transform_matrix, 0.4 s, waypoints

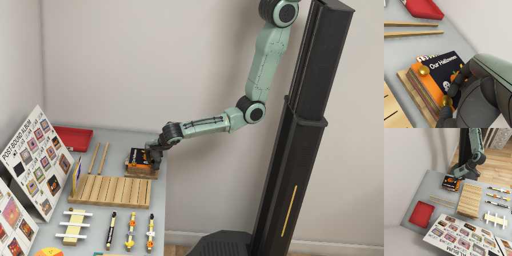R 489 12 52, 0 -2 -100, 40 -92 2, 10, tips 22 35 129, 24 74 130, 8 54 76, -14 51 67. Base. Camera 508 1598 1071, -10 -88 -46, -99 4 12
matrix: 0.915 0.402 0.001 0.489 0.402 -0.915 -0.020 0.012 -0.007 0.019 -1.000 0.052; gripper: 0.010; thumb: 0.022 0.035 0.129; index: 0.024 0.074 0.130; middle: 0.008 0.054 0.076; ring: -0.014 0.051 0.067
base: 0.000 0.000 0.000

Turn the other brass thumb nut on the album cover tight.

matrix: 0.572 0.820 0.025 0.492 0.820 -0.572 -0.010 0.011 0.006 0.026 -1.000 0.052; gripper: 0.014; thumb: 0.022 0.033 0.129; index: 0.023 0.078 0.130; middle: 0.008 0.052 0.084; ring: -0.014 0.050 0.074
